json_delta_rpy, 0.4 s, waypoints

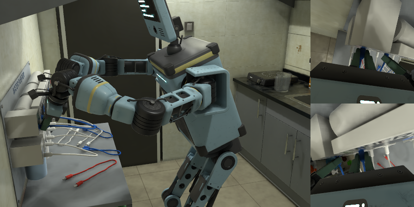R 656 128 1099, 47 30 -83, 0 -94 -34, 14. L 659 232 1100, 44 -31 -84, 1 -94 34, 14. Base. Camera 527 1377 1532, -23 -92 -31, -97 25 -1

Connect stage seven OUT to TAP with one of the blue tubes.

{"right": {"position": {"x": -1.4, "y": 0.2, "z": 1.0}, "grip": 0.24}, "left": {"position": {"x": -1.4, "y": 0.2, "z": 1.0}, "grip": 0.24}, "base": {"forward": -0.1, "left": 0.0, "turn_left": 0.0}}
